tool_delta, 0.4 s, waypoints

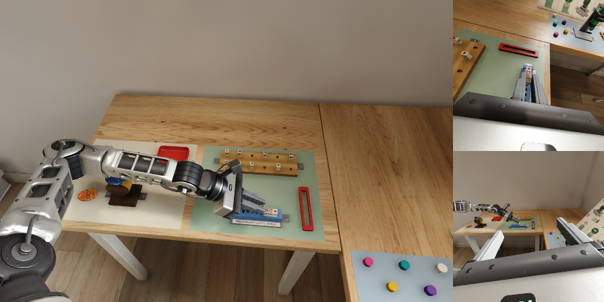R 145 426 -143, 5 7 100, 98 -18 -3, 110. L 67 649 335, 82 56 -8, -10 0 -99, 12. Camera 715, -2 78 62, 100 3 0

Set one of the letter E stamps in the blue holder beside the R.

R500500500500500500500 L498500502500500500488
